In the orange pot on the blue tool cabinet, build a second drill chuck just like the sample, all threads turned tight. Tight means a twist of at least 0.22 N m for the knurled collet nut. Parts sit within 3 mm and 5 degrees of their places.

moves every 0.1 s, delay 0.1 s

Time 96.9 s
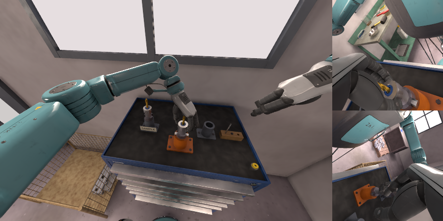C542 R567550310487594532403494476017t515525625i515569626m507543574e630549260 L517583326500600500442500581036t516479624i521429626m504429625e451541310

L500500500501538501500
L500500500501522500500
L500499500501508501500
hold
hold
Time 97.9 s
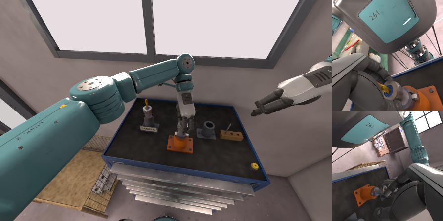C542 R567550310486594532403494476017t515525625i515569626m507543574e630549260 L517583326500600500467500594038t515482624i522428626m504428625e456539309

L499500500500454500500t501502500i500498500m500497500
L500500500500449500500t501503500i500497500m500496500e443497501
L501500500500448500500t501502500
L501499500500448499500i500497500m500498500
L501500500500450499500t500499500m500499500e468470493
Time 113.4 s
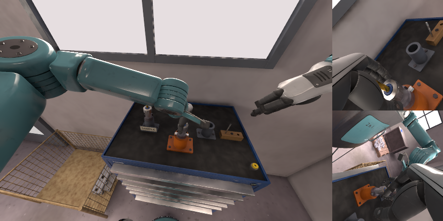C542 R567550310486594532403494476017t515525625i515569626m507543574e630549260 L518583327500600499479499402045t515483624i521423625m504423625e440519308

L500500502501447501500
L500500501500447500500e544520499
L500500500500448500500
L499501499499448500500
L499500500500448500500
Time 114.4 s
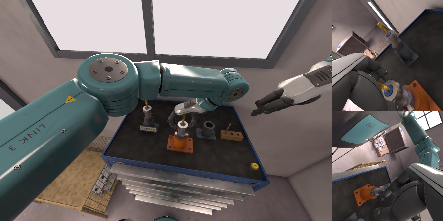C542 R567550310486594532403494476017t515525625i515569626m507543574e630549260 L518583327500600500599500488045t515483624i521423625m504423625e476526300

hold
hold
Lt500495500i500504500m500504500
Li500505500m500505500
Lt500495500i500505500m500505500
Lt500501500i500505500m500505500
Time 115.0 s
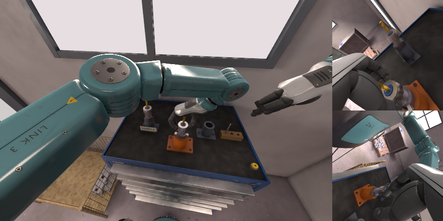C542 R567550310486594532403494476017t515525625i515569626m507543574e630549260 L518583327500600500599500487038t515480624i521427625m504428625e476526300

Li501500500m500505500
Lt500496500i500502500m500501500
Lt501489498i500504499
Lt501487498i499506499m501501499
L500500500499505500500t501490498
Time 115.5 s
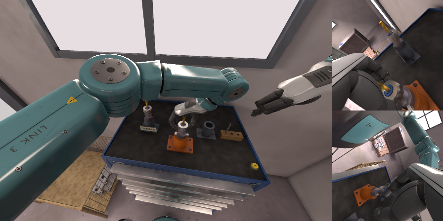C542 R567550310486594532403494476017t515525625i515569626m507543574e630549260 L518583327500600500599500487036t515479624i521428626m504428626e476526300

L499500500499519500500t501490499i500507499m500504499e488498506
L500500500500534500500e479498511
L500500500500544499500t500489498
L501500500500550499500t500488498i500507498e467494512
L501501500500552500500t500487497i499508498m501504499e463501513
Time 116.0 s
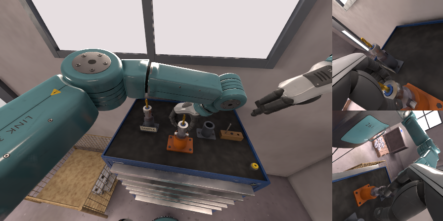C542 R567550310486594532403494476017t515525625i515569626m507543574e630549260 L518583327501600500572499431036t516479625i521429626m504429625e465523305

Re500501500 L501501500500552500500t500486497i499509498e459506512
L500500500500552500500t500486497
L500500499500552500500e454507507
L500500499499552500500
L500500499499552500500
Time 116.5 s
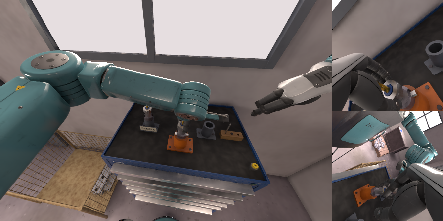C542 R567550310486594532403494476017t515525625i515569626m507543574e630549260 L518583327500600499483499401035t515479624i521429625m504429625e441527310

L500501499500552500500
L500501499500551500500e466508497
L500500499499548500500
L500500499499546500500
L500500499500545500500
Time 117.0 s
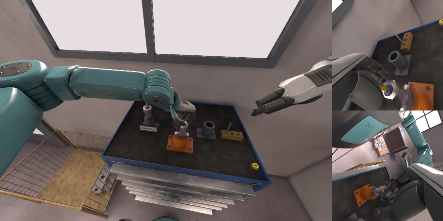C542 R567549309486594532403494476017t515525625i515569626m507543574e630549260 L518583326499600499411499454035t515479624i521429625m504429625e424531308

L499500499500544500500
L499500500500542500500
L500500500500539500500
L500500499500528500500
L500500499500514500500e509502501
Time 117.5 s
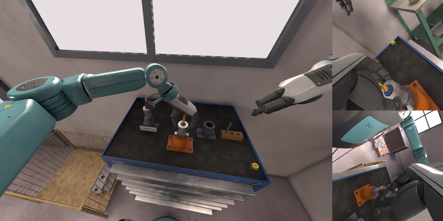C542 R567549309486594532403494476017t515525625i515569626m507543574e630549260 L518583326500600500402500522035t515479624i521429625m504429626e429540310

hold
hold
hold
L500500500500505500500t500480495i500513497m500508497
L500500499501510500500t501475494i500516496m500509497
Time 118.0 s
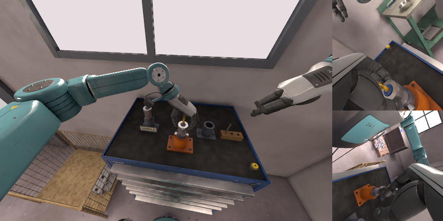C542 R567550310486594532403494476017t515525625i515569626m507543574e630549260 L518584326500600500404500528035t515479624i521429625m504429625e430541310

L500500499500514500500t501475493i500517496m500510497
L500500500500517500500t501474493
L500500500500518500500
L500500500500517500500
L500500500500517500500
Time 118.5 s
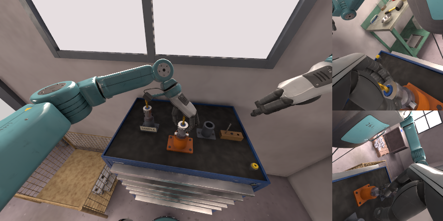C542 R567550310486594532403494476017t515525625i515569626m507543574e630549260 L518584327500600500416500555034t515479624i522430626m504430625e437543311

L500500500500518500500
L500500499500518501500
L499500499500518501500e518496499
L499500499500518500500
L500500500501518500500
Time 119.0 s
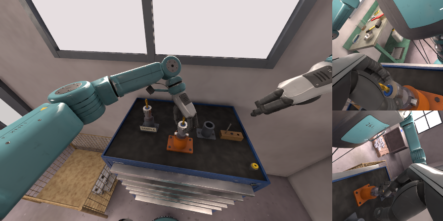C542 R567550310486594532403494476017t515525625i515569626m507543574e630549260 L517583326500600500439500579034t518478625i522430626m503430625e447542310

L500500500501518500500
L500500500500517500500t495475492e520493497
L500500500500513500500
L500500500500508500500
L500500500500505500500t492475492e507494500
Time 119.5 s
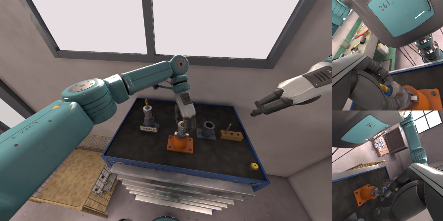C542 R567550310486594532403494476017t515525625i515569626m507543574e630549260 L517584327500600500460500592033t521478624i522430626m503430625e455541309

L500500500501505501500
L501500500501505500500t491476493m502509497
L502500500500504500500
L501500500500503500500
Lt489476493
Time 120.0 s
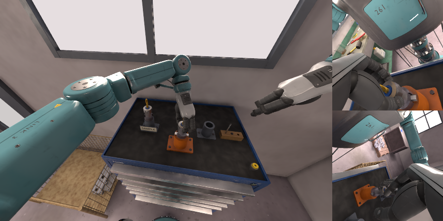C542 R567550310486594532403494476017t515525625i515569626m507543574e630549260 L517584326500600500466500594033t520477624i522431625m503430625e457539309

hold
hold
L502501501t494488497i499507498m501505498
Lt502500500i500499500m500501500
Lt502501500i500498500m499500500
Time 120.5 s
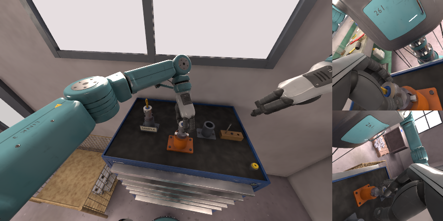C542 R567550310486594532403494476017t515525625i515569626m507543574e630549260 L517583326500600500466500594034t519478624i522431625m504428625e457539309

Lt501502500i500498500m500499500
L501497501500498500500t499502500i500498500m500498500
L501490500500495500500t499502500i500498500m500497500
L500481500500492500500t497508500i500491500m500493500e490487501
L499473500500489500500t496512500i499487500m500490500
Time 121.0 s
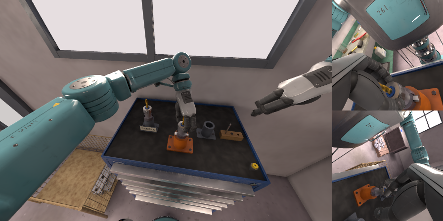C542 R567550310486594532403494476017t515525625i515569626m507543574e630549260 L517579326500600500461500592043t520483624i522426626m503424626e455536309

L499465500500485500500t496508500i499491500
L499460499500482500500t497503500
L492462495500481500500m501499500
L484468489500480500500e457482499
L474479482500480500500e446487497
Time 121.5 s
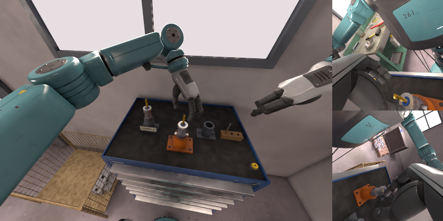C542 R567550310486594532403494476017t515525625i515569626m507543574e630549260 L514560324500600501433499574059t516490625i521417626m504417626e441526310

L467488477499481500500e441492494
L465492475499482500500e441494488
L466493475499482500500e445494484
L468493476499483500500e452495482
L470494478499485500500e457495480
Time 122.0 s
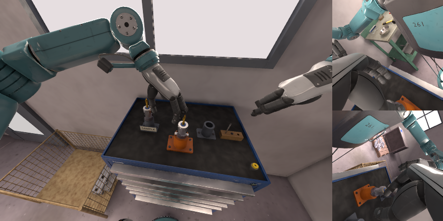C542 R567549310486594532403494476017t515525625i515569626m507543574e630549260 L496555311499600501412499547059t516490625i521417626m504417626e411522303

L477496483499488500500
L484497489500492500500
L492498494500496500500
hold
hold
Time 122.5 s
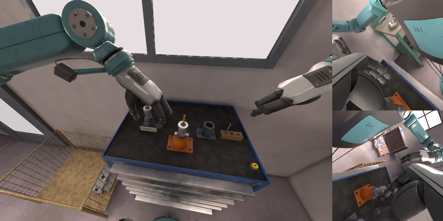C542 R567550310486594532403494476017t515525625i515569626m507543574e630549260 L489553306500600500406500535059t516490625i521417626m504417626e401521297

hold
hold
hold
hold
hold
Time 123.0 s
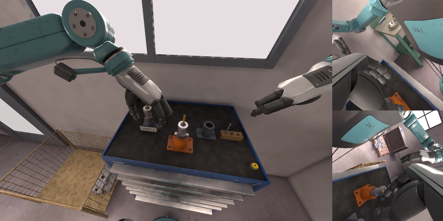C542 R567550310486594532403494476017t515525625i515569626m507543574e630549260 L489553306500600500406500535059t516490625i521417626m504417626e401521297

hold
hold
hold
hold
hold
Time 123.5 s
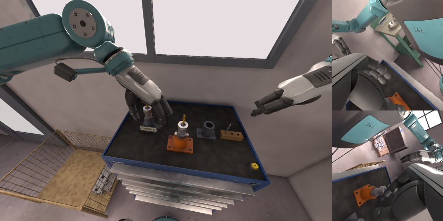C542 R567550310486594532403494476017t515525625i515569626m507543574e630549260 L489553306500600500406500535059t516490625i521417626m504417626e401521297

done
